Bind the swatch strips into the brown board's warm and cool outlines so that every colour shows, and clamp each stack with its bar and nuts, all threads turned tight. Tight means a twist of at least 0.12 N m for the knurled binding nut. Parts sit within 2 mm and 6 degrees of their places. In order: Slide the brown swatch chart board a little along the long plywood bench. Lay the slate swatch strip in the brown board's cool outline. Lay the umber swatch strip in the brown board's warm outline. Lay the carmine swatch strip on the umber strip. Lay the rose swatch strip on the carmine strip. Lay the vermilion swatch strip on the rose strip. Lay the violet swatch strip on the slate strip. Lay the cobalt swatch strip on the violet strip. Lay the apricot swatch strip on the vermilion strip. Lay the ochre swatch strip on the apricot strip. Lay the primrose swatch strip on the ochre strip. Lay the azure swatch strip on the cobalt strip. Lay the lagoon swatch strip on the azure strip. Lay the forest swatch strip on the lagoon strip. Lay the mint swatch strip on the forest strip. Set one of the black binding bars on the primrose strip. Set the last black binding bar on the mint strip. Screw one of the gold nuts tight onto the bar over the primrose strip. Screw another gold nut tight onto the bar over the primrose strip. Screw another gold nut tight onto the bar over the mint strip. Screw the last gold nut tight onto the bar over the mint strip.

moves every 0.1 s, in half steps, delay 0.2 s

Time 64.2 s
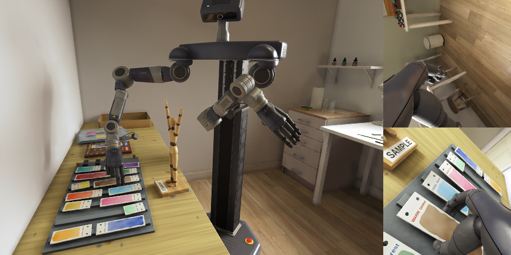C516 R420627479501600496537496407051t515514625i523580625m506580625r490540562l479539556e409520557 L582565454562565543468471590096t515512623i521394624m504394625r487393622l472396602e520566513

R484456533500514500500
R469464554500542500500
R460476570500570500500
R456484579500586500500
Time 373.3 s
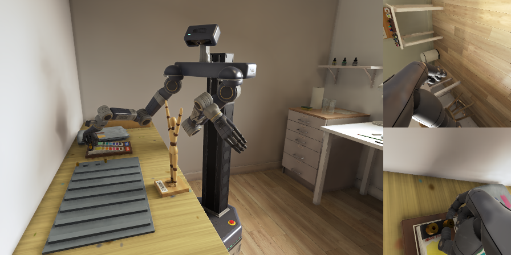C516 R352622566501600500402501518007t516532606i519563608m507544567r491540560l479540554e421591627 L549588497569565531485471594096t515512623i521394624m504394625r487393622l472396602e499589565

R499498502500396500500m500500504
R500498500497400500500m500500504r500500503e489470544
R500498500497404500500t501503500i499496500m499500505r499500505l500499504
R499496502498406499500t502506498i500494498m500500503r499500503
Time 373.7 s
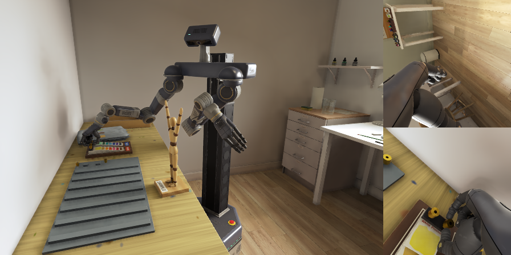C516 R352622566501600501417501444008t516531606i519564608m507544570r491540561l478540556e422588639 L549588497569565531485471594096t515512623i521394624m504394625r487393622l472396602e499589565

R497496500498408499500t501503500i499497500m500500503r500500503
R498496499497436500500t501505498i501494497m500500501r500501500l501500500
R501494498t500510495i502489494m500500497r500501498l501500497
Rt501515491i503486491r500500497
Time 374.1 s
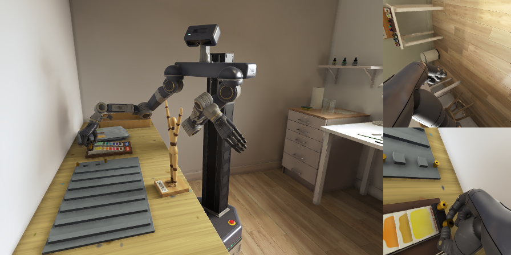C516 R351622566500600501471501404004t518533606i518561608m507544574r490540565l478539559e415580639 L549588496569565531485471594096t515512623i521394624m504394625r487393622l472396602e499589565

R503496500500500500500t501513493i503488493r500500497
R503496500500502500500t501512494m500500497r500500497l501501498
R503498500500532500500t500507496i501492496m500500497r500500497l501501498
R504498501500570500500t500503498i498496498m500500497l500501498
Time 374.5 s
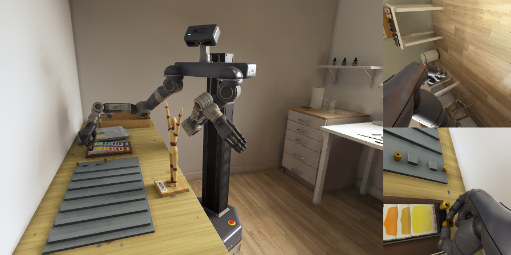C516 R351622566500600500476500403003t518534606i520560608m506544570r490540562l479539556e415580639 L549588497569565531485471594096t515512623i521394624m504394625r487393622l472396602e499589565

R504498501500590500500m500500497r500500497l500500498e534528512
R504498501500596500500t502504498m500500497l500500498
R504498501500598500500t502505498i501495498m500500497r500501497l500501498
R506498499500602500500m500500497l500501498
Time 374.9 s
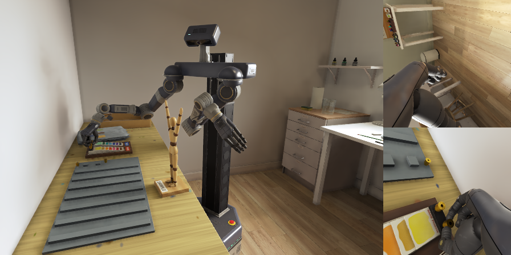C516 R351622566500600500424500435003t516534606i518560608m507544566r490540559l479540553e421587640 L549588497569565531485471594096t515512623i521394624m504394625r487393622l472396602e499589565

R506498499502604501500m500501498e488514440
R506498499503606500500r499501499l500501499
R504498498501606498500m500501499
R504498498502606501500r500501499e463480410
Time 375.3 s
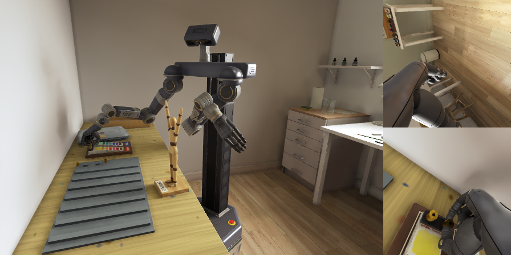C516 R351622566500600500400500496003t517534606i518560608m507544563r490541557l478541551e420590628 L549588497569565531485471594096t515512623i521394624m504394625r487393622l472396602e499589565

R504496498502586501500t501503499i500498499
Rt500501500i500499500r500499500
R503498500501490498500t500499500i500501500m500500501
R503498502501440498500t500497500i500503500
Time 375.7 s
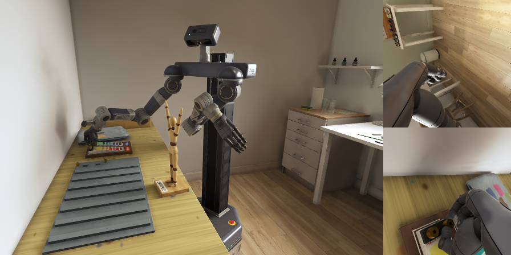C516 R352622566500600500420500560004t517534606i518560608m506545563r490542556l478542551e415588615 L549588496569565531485471594096t515512623i521394624m504394625r487393622l472396602e499589565

R503498502501406498500t500497500e526516577
R503500502500396500500
R502500501500396500500m500499502r500500502l500499501e523500575
R501500498500396500500m500499505r500499503l501498505
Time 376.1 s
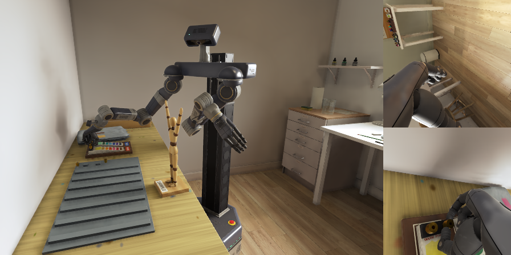C516 R352622566500600500401500514008t517531606i518563608m506545563r490541556l478542551e421591629 L549588497569565531485471594096t515512623i521394624m504394625r487393622l472396602e499589565

R500498500498398499500t501499500m500500506r500502505l500499503
R502498501498400499500m500500506r500500506l501498505
R499498502498404499500t501503500i500498499m500500507r500500507l500499505
R499498502498406499500t501507497i501493496m500499503r500499503l501499504
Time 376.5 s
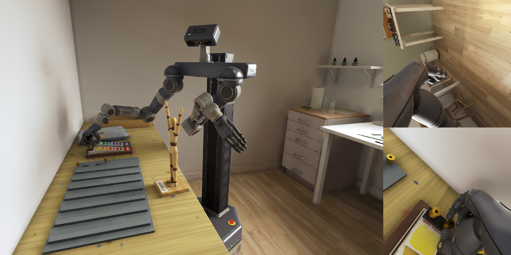C516 R351622566500600501419501441008t517530606i518563608m506544569r490541560l478540555e421587640 L549588497569565531485471594096t515512623i521394624m504394625r487393622l472396602e499589565

R500496500498418499500t500504500i500496500m500500503r500499502l500500503
R501496498497484500500t500507497i501492497m500500499r500500499l501500500e497502490
R503496500499556502500t501513493i503486492m500500497r500500497l500500497
R506498502500590500500t502517490i504484489l501500497
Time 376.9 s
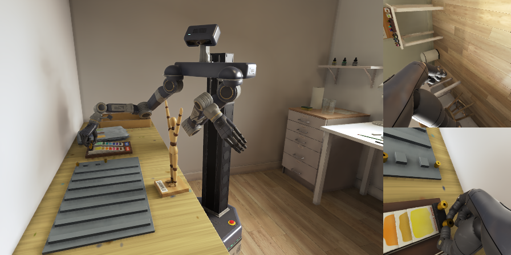C516 R351622566500600500463501407003t518533606i518560608m507544573r490540565l479539559e417582640 L549588496569565531485471594096t515512623i521394624m504394625r487393622l472396602e499589565

R504496501500596500500t502514492i503487491m500500497r500500497
R506496499500598500500t502513493i502486492m500500497r500500497l501501498
R507496497502602501500t501511494i501488494m500500497l501501498
R505496496500606503500t502508496i497491495m500500497r500500497l500500498
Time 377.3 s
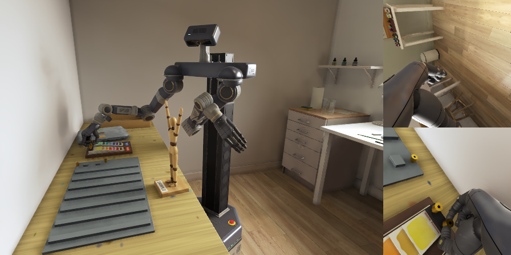C516 R351622566501600500417501445002t518535606i522560608m507544570r490540562l479539556e423590637 L549588497569565531485471594096t515512623i521394624m504394625r487393622l472396602e499589565

R502496497500608503500t503507497i497492496m500500497r500501497l500500498
R503496500502608501500t504505498i501494497m500500497l500500498e466488420
R503496500502606501500t503504498i500496498m500500497
R503494500502578501500t501502499i500498499m500500499
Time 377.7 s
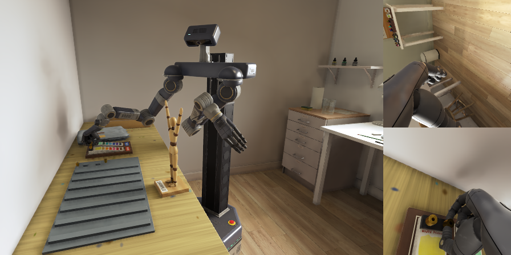C516 R352622566501600500405501530002t516535606i518559608m507544566r490541558l479540553e419591622 L549588496569565531485471594096t515512623i521394624m504394625r487393622l472396602e499589565

Rt499500500i501500500m500500502r500499501l500500501
R502496501502478501500t499499500i501501500
R502496501502430501500t499497501i500502499e519514560
R502498501500404500500t499497499i499502499
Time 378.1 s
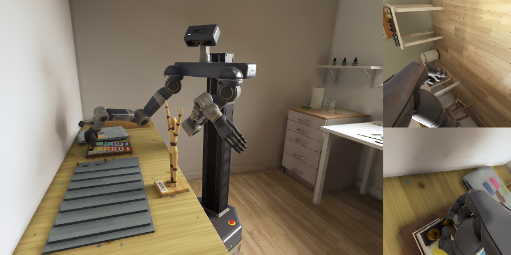C516 R352622566500600500415500553004t516534606i519561608m507544566r490540559l479540553e417590615 L549588496569565531485471594096t515512623i521394624m504394625r487393622l472396602e499589565

R500498503498396499500e530510578
R502500501500394500500t500499499i500501500
R500498500500394500500t501500500i500501500m500500503r500500503l501499502
R501498498498398499500t502500501m500500505r500500504l500499504e495476553
